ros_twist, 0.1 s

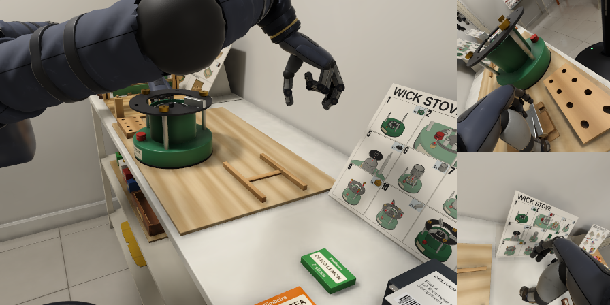R 610 -330 261, 0 1 -100, 77 -64 0, 56, tips 15 11 124, 24 82 125, 6 82 126, -10 40 66, -21 39 60. L 533 299 42, 0 0 -100, 12 99 0, 52, tips 15 -1 125, 15 -92 126, 6 -44 75, -10 -40 66, -21 -39 60. Base. Camera 103 -832 479, 49 76 -43, 85 -53 2

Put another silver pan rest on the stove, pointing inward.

right_twist: {linear: {x: 0.000, y: 0.000, z: 0.000}, angular: {x: 0.00, y: 0.00, z: 0.00}}
right_gripper: {position: 0.056}
right_thumb: {thumb_x: 0.000, thumb_y: 0.000, thumb_z: 0.000}
right_index: {index_x: 0.000, index_y: 0.000, index_z: 0.000}
right_middle: {middle_x: 0.000, middle_y: 0.000, middle_z: 0.000}
right_ring: {ring_x: 0.000, ring_y: 0.000, ring_z: 0.000}
right_little: {little_x: 0.000, little_y: 0.000, little_z: 0.000}
left_twist: {linear: {x: 0.000, y: 0.000, z: 0.000}, angular: {x: 0.00, y: 0.00, z: 0.00}}
left_gripper: {position: 0.048}
left_thumb: {thumb_x: 0.000, thumb_y: -0.015, thumb_z: 0.000}
left_index: {index_x: 0.000, index_y: 0.020, index_z: 0.000}
left_middle: {middle_x: 0.000, middle_y: 0.000, middle_z: 0.000}
left_ring: {ring_x: 0.000, ring_y: 0.000, ring_z: 0.000}
left_little: {little_x: 0.000, little_y: 0.000, little_z: 0.000}
cmd_vel: {linear: {x: 0.000, y: 0.000}, angular: {z: 0.00}}
